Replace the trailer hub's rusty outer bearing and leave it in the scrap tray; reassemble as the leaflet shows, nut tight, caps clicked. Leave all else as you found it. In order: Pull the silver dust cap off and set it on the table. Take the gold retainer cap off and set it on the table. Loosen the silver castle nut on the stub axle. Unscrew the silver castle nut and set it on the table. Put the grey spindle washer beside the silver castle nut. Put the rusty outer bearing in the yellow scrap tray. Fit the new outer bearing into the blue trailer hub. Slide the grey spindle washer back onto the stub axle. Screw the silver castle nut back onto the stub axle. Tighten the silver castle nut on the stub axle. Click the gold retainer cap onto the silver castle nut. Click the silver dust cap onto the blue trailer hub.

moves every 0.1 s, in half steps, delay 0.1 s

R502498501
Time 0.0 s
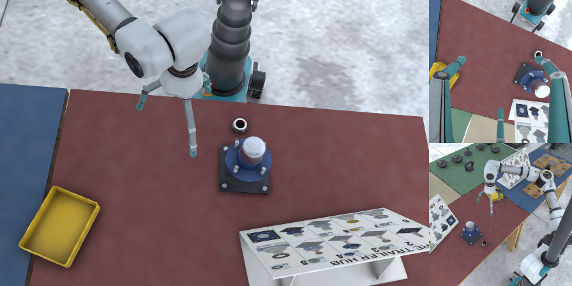C566 R497717363500600500598500481175t500404700i583548700m417548700e436657426

B505499500
B518495500
B533491500
B542489500
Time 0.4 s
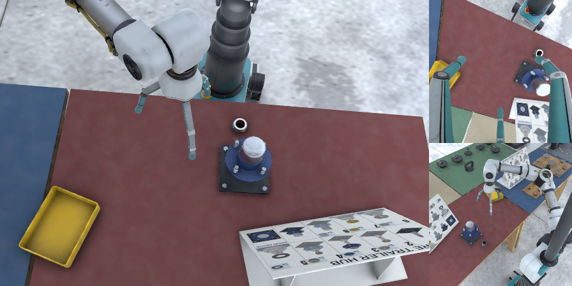C566 R496717359500600500598500481175t500404700i583548700m417548700e434657423

B542489501
B533492501
B517496500
hold
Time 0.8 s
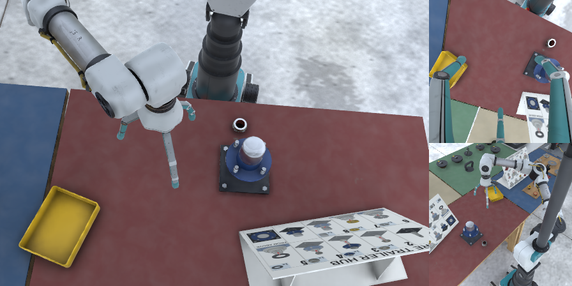C566 R487718344501600500598499481175t500404700i583548700m417548700e427658408

hold
hold
hold
hold
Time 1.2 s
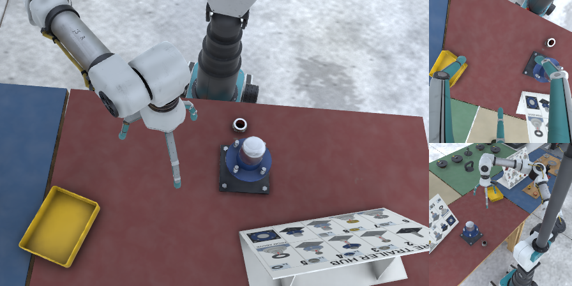C566 R489717344500600500598500481175t500404700i583548700m417548700e427657407

hold
hold
hold
hold
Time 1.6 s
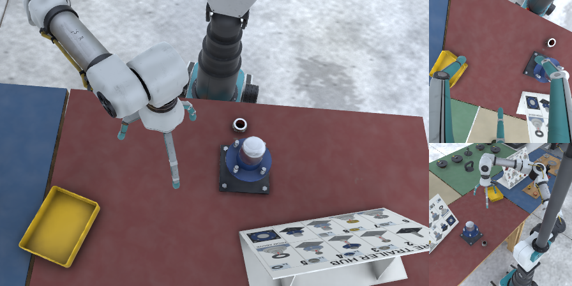C566 R488717344500600500598500481175t500404700i583548700m417548700e427657407

R518500505t500502500i498499500m502499500
R536502510t500508500i493496500m507496500
R574504516500498500500t500512500i490494500m510494500
R604504521500496500500t500511500i490495500m510495500
R629502526t500511500i491495500m509495500
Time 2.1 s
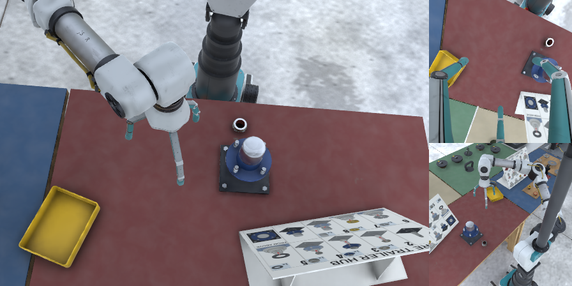C566 R493718345500600500598500481162t500412700i576544700m424544700e429657406

R642502529500496500500t500511500i491495500m509495500
R647502531t500511500i491494500m509494500
R649504531498496501500t500511500i491494500m509494500
R649510531t500511500i491494500m509494500
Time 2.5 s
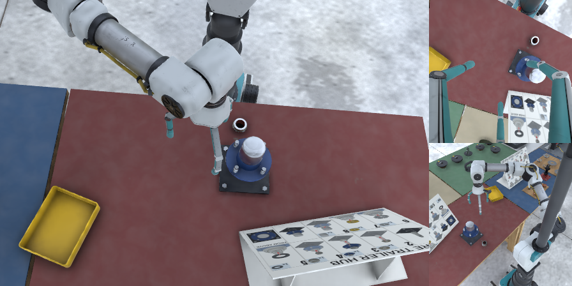C566 R514719349500600500599500483134t500427700i564537700m436537700e441656399

R645520530500496500500t500511500i490495500m510495500
R623538526t500511500i490495500m510495500
R596550521500496500500t500511500i490495500m510495500
R560548513499496498500t500511500i490494500m510494500
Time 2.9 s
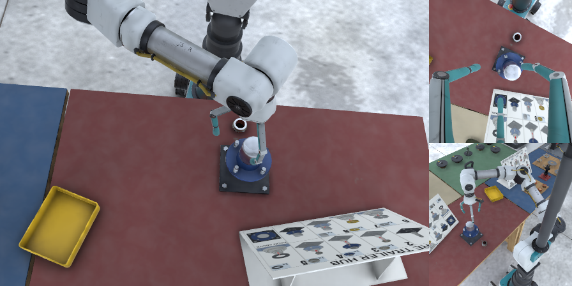C566 R536721353499600500599501485106t500441700i552530700m448530700e458655394

R532538509t500501500i499499500m501499500
R514526504t500510499i487492499m513492499
R505516503499498498500t500502500i498499500m502499500
R503508503500498500500t500501500
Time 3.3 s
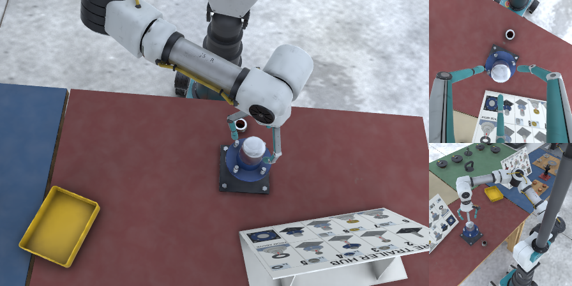C566 R544729355500600500599500487087t500450700i544525700m457525700e462658391

Rt500499500i502501500m498501500
R502500501
hold
hold
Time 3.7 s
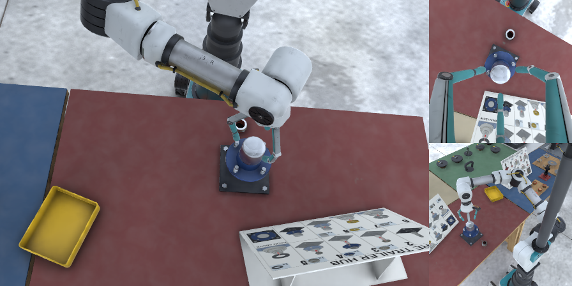C566 R544730355500600500599500488080t500454699i540523699m460523699e462659391

hold
hold
R503498503
R506496505
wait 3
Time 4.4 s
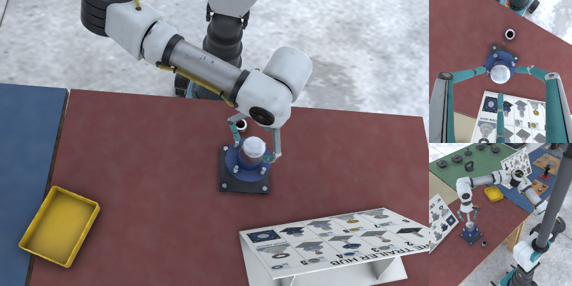C566 R544730355500600500599500488080t500454699i540523699m460523699e463659391

hold
R502508501
R502522501t500501500i499499500m501499500
R500542500t500505500i493496500m507496500
R500556500t500501500i499500500m501500500
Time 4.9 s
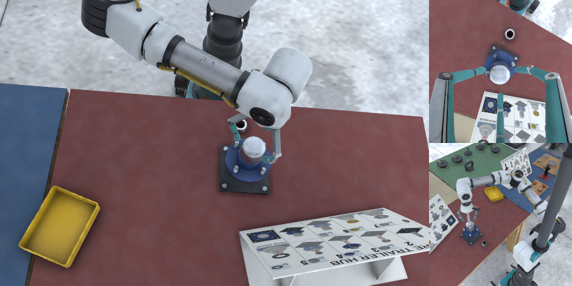C566 R544731355500600500599500488079t500454699i540523699m460523699e463659391

R502556499
R502550501i503502500m497502500
R502534501
R503522503t500503500i498498500m502498500
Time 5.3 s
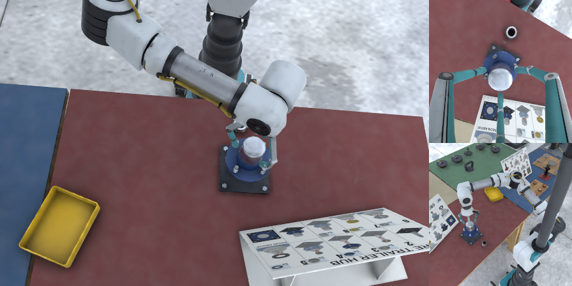C566 R544741355500600500599500488077t500455699i539523699m461523699e462664389

Rt500508500i492495500m508495500
R502506501t500512500i490494500m510494500
R502502501t500512500i490494500m510494500
Rt500501500i498499500m502499500
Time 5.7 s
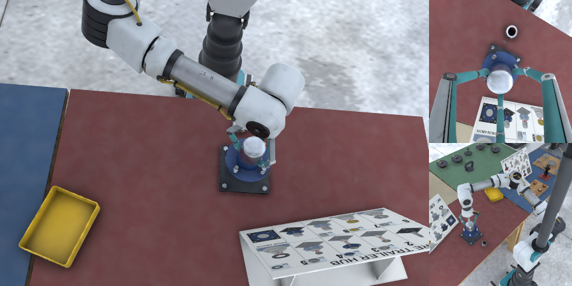C566 R544742355500600500599500488058t500464699i531518699m469518699e462665389

Rt500509498i488493497m512493497
Rt500523494i472484491m529484491
Rt500535488i458476482m543475482
Rt500534489i459477483
R502494501
R504486501500496500500t500532490
R504478501500492500500
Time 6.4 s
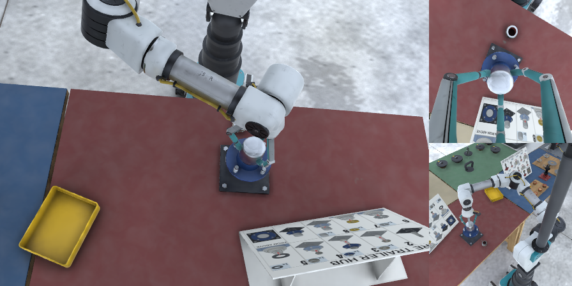C566 R544743355500600500599500488053t500467698i528516699m471517699e462665389

R504466501498490501500
R503450503498486501500
R503426503500486500500
R509410510500484500500t500530491i457480483m541473482
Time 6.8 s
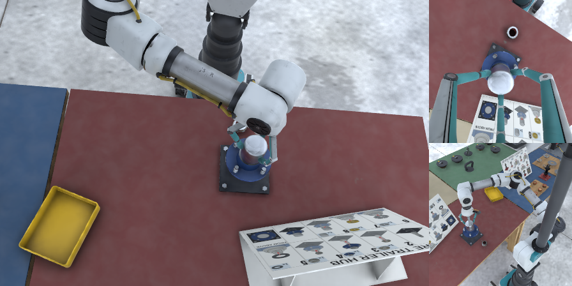C566 R544739355500600500600500492052t500469698i529514699m471518699e462663390

R521406523500486500500i455483483
R546432543500484500500
R568472565501486502500t500529492i455484483
R584518579501484502500
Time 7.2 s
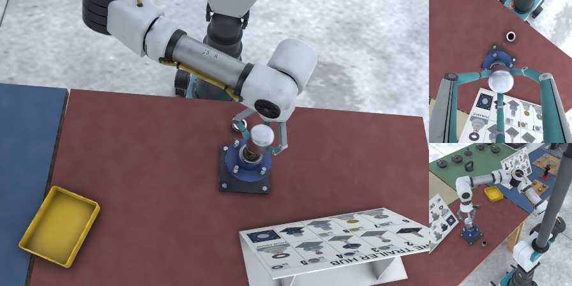C566 R547725357501600500600499501052t500469697i529514699m469517699e464657391

R588554584501486502500
R582580580500484500500t500528492i458481483m545477482
R574598572500484500500
R564610562499484498500
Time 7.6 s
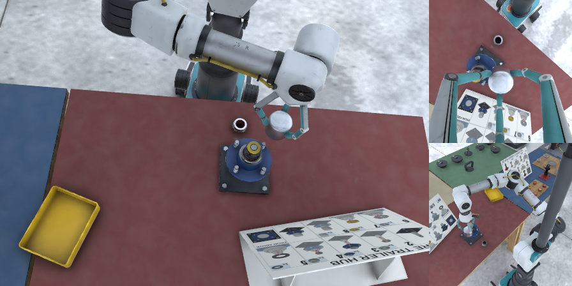C566 R559731370499600500600501509052t500470697i527517699m467516699e473658390

R556620554500486500500
R544628543500486500500m546478482
R533630534500486500500
R524622524501486498500
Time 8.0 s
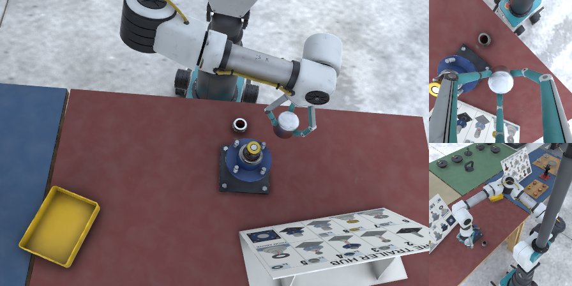C566 R569749378499600500598501517052t500470697i527516699m468517699e481666387

R515602514499488498500
R509576508499492498500
R503548503t500527492i457482483m547478482
R501526504t500514497i477490494m525488494
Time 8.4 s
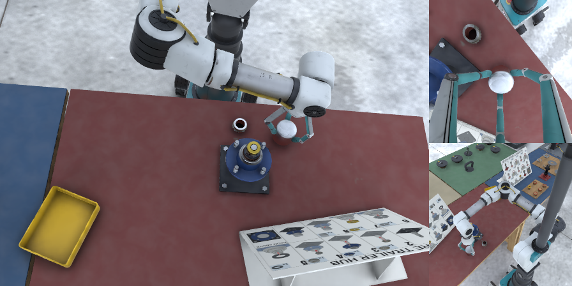C566 R572767381500600500597500524052t500470697i527516699m468517699e485675385

R501512502500498500500t500500501i500500501m500500501
Rt500499500i501501500m499500500
Rt500499500i501501500m499501500
Rt500499499i501501499m500501499
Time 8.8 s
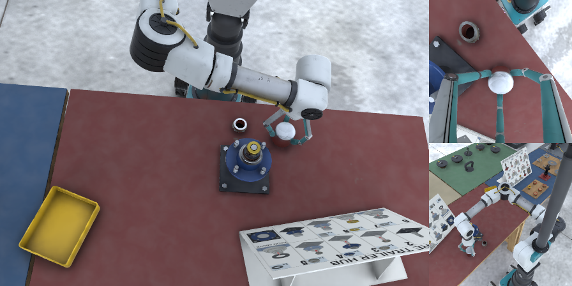C566 R571770381500600500597500525056t500468698i529517699m466518700e485677385

R502500501t500498500i502501500m499501500
Rt500489501i509505500m493505500
Rt500488501i509505500
Rt500491501i507504500m496503500
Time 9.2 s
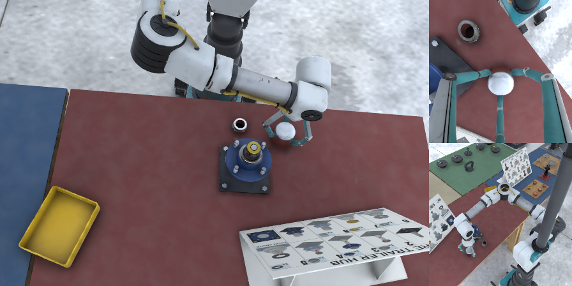C566 R572771381500600500597500525063t500464698i532519699m464520699e485678385

Rm501500500
R501494502i501500501
R501480502
R501458502500502500500t500503500i497498500m503499500
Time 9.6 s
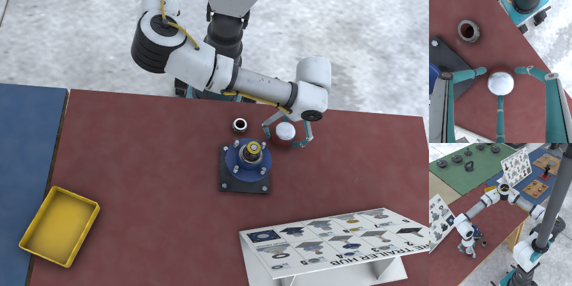C566 R572771381500600500597500525078t500455699i539523699m460523699e485678385

R499424498t500509500i492495500m507496500
R494392493t500512500i490494500m510494500
R479372479t500510500i491495500m510494500
R462368465500502500500t500508499i488493498m512493498
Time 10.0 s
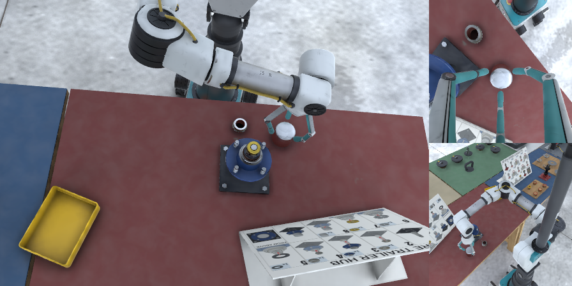C566 R571761381500600500597500525062t500464699i532519700m467519699e484673386

R445374448t500501500i498499500m501500500
R431386435t500505500i494496499m506497499
R418400422501502502500t500499501i503502501m498501501
R410418416
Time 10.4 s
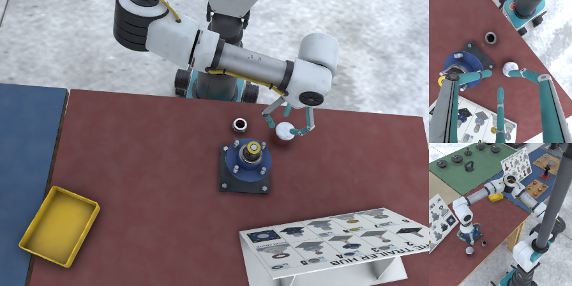C566 R564741374501600500597499524046t500470699i525514699m474515699e476663388

R410444414m497502501
R416468421
R436494440500502500500
R459510460
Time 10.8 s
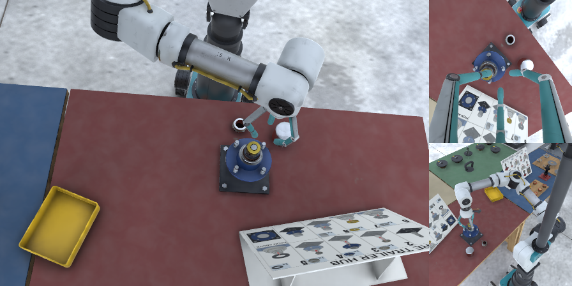C566 R549731360500600500597500523048t500469699i526515699m474515699e465660390

R480516481
R493516492
hold
hold
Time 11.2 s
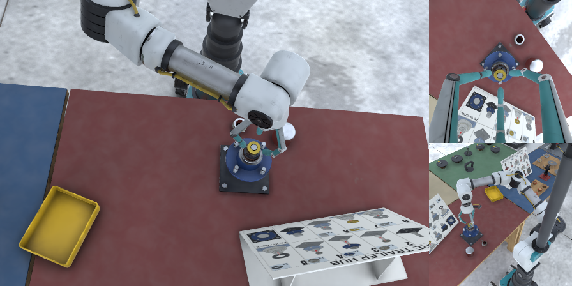C566 R544733355500600500597499522048t500469699i526515699m474515700e462662390

hold
hold
R503504503498508501500
R503510503498516501500
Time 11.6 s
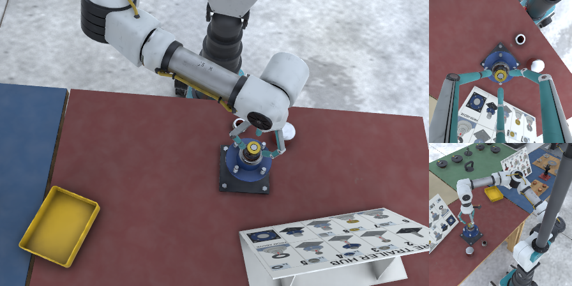C566 R544733355500600500598500522048t500469699i526515699m474515700e462662390

R501518502498528501500
R501524502500536500500
R502526501500536500500
R502522501500530500500
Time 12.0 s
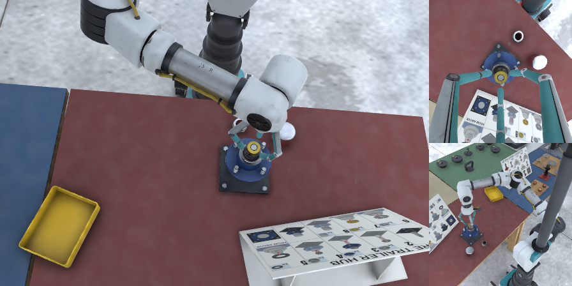C566 R544737355500600500600500507048t500469699i526515699m474516700e462663390

R502516501
R502508501500510500500t500503500i498499500m502498500
R502504501t500508500i493496500m507496500
R502502501t500512500i490494500m510494500
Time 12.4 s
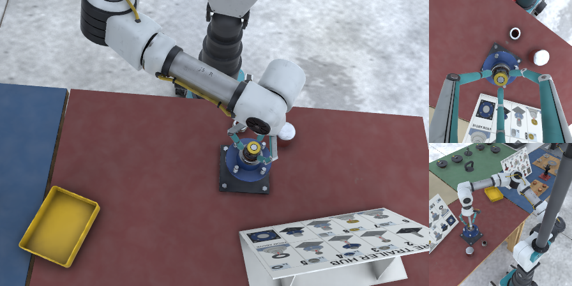C566 R544739355500600500600500497045t500471699i525515699m475515700e462664390

Rt500512500i490494500m510494500
Rt500503499i496498499m504498499
Rt500514494i481489492m519489492
Rt500526489i466480483m534480483
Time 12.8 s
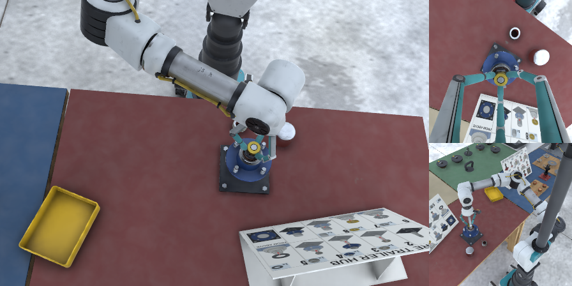C566 R544740355500600500600500496030t500479700i519511700m481511700e461664390

Rt500532486i459476478m541477478
Rt500531487i459478479m540478479
R503494503t500530488
R503486503
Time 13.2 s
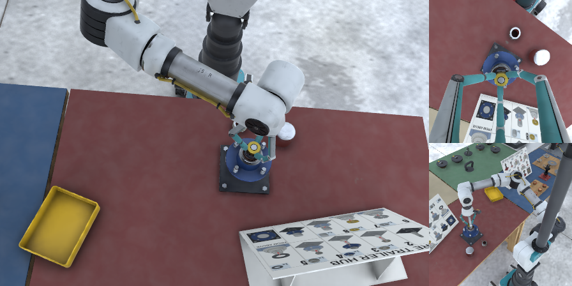C566 R543740355500600500600500496026t500482698i519510699m483509698e461664390

R503476503m540479480
R503464503
R496454499
R482444489
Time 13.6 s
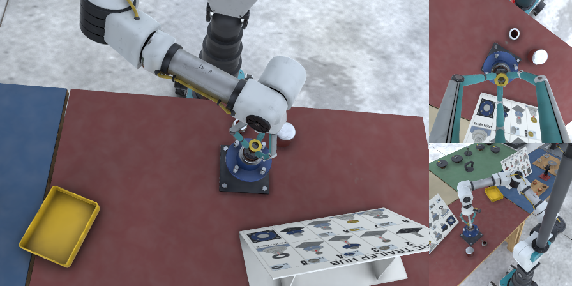C566 R544736355500600500600500496026t500482697i518511699m482509699e461663390

R458450473t500528489i459476478m542480479
R431474456
R409512446
R401548440m542481479
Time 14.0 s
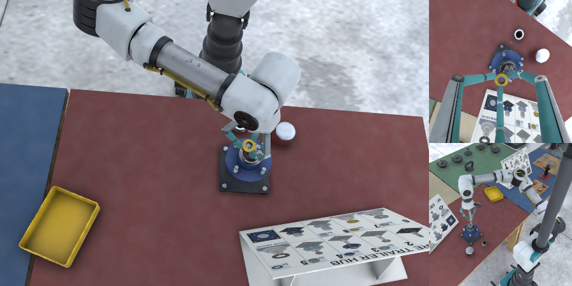C566 R536730350500600500600500496026t500482697i518511699m482509699e458660392

R404578443e446544501
R414598449
R426612455
R437622463
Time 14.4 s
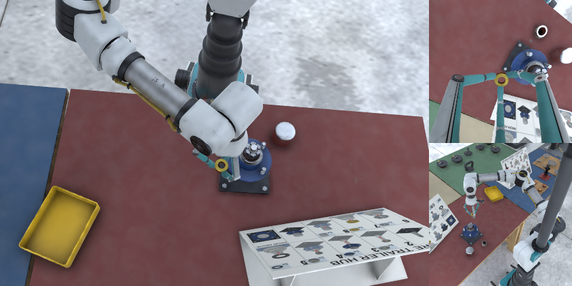C566 R521742341500600500600500496026t500482697i518511699m483510698e449666393

R451630469
R464632477
R475624487m542482479
R488606493
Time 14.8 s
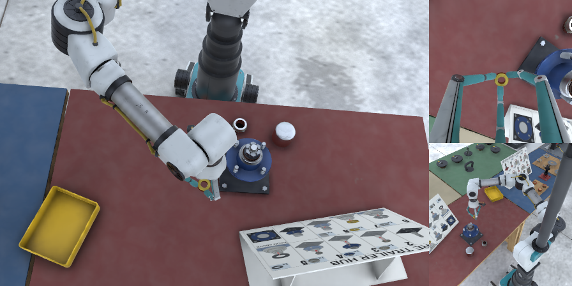C566 R513763336500600500600500496026t500482697i518511699m483510698e445677392

R495576497
R500550500t500527490i458478478
R502526501t500514496i477488492m522489492
R502512501t500499500i499500500m500499500
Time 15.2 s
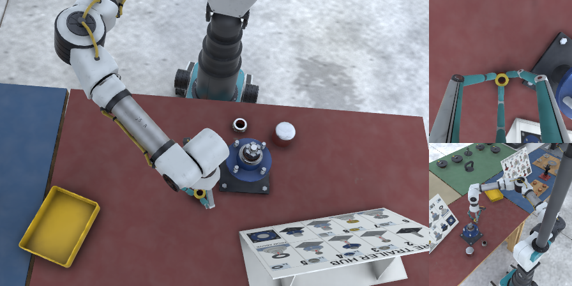C566 R511776335500600500600500496027t500483697i519511699m483511698e444685391

R502504501i501500500m499500500
Rt500499500i501501500m499501500
Rt500499500i502501500m499501500
Rt500498500m498501500
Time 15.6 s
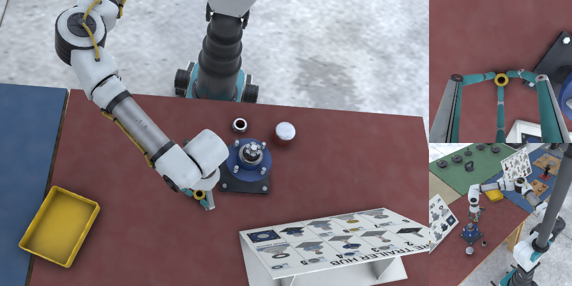C566 R511776335500600500600500496031t500480698i521511699m481512699e444685391

Rt500492500i507504500m493504500
Rt500491501i508505501m491505500
Ri508506501m491505501
R501496502t500496501i507505501m492504501
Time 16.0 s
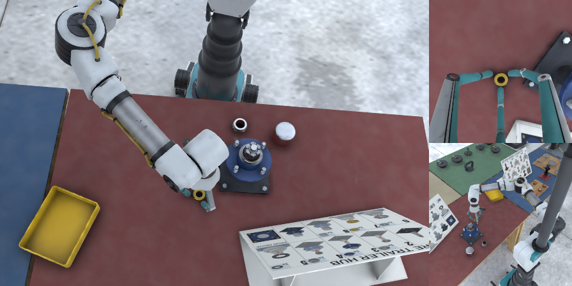C566 R511777335500600500600500496045t500471698i525514698m475515699e444686391

R502482501t500498501i507505501m494503501
R503460503501498502500i505504501m495502501
R508424506i500500501m500499500
R516390510i497498500m503498500
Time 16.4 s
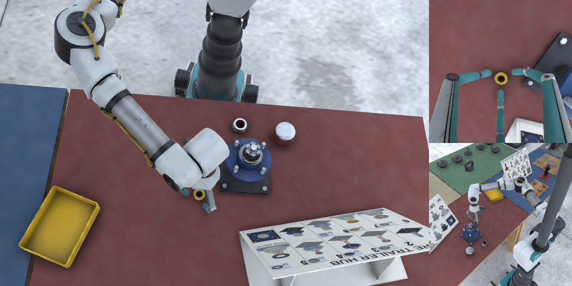C566 R511774335500600500600500497057t500468699i532519700m468518700e444685391

R526368517i496497500m504498500
R538360524
R553362532e525428505
R566368541e535426504
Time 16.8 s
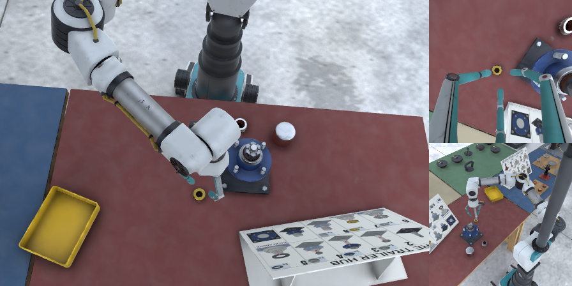C566 R515754337500600500600500497051t500468700i528516700m472516700e445675392

R579378549
R592392558
R605412565
R608440568
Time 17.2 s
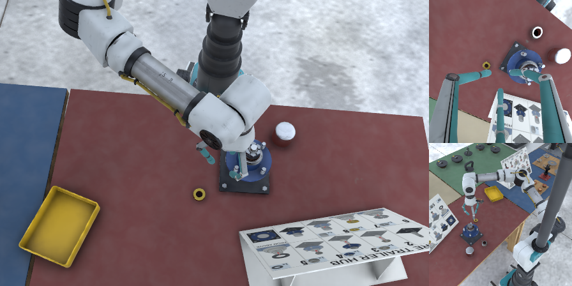C566 R528735345500600500600500497051t500468700i528516700m472516700e451664392

R596488561
R575532549
R546560528
R523566514
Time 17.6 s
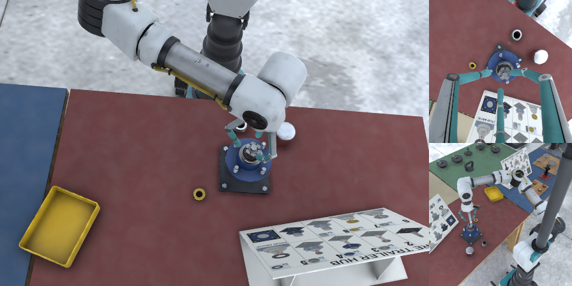C566 R542733354499600500600501497051t500468700i528516700m472516700e461659391

R508552506
R503534503t500503500i497498500m503498500
R501520504t500509500i492495500m508495500
Rt500512500i489494500m511494500
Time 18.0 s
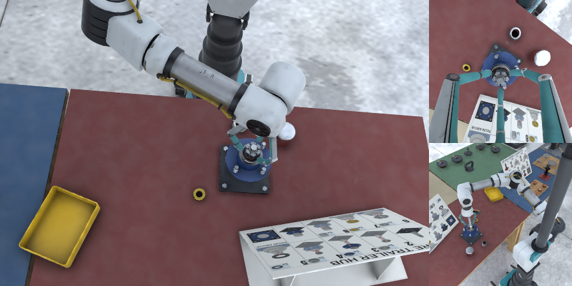C566 R544741355499600500600501497047t500470699i526515700m474515700e462664390

R502504501t500512500i489494500m511494500
R502500501t500504499i494497498m506497498
Rt500515494i479488491m522488491
Rt500528488i464479482m536479482
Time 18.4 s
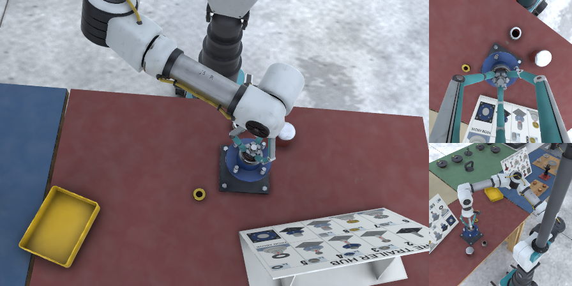C566 R544742355500600500600500497032t500478700i520511700m480512700e462664389

Rt500533486i458476478m541476478
Rt500532487m541477479
Rt500531487
R502498501500468500500
R502498501500422500500t500530488
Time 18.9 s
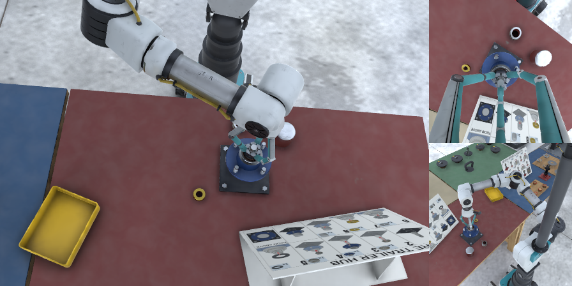C566 R543743355500600500600500498029t500480698i519511699m481511699e462665389

R502498501500380500500
R504496499500358500500i463473480m543480479
R504496499500350500500i467471480m546484479
R506496498500348500500i468470481m547485479
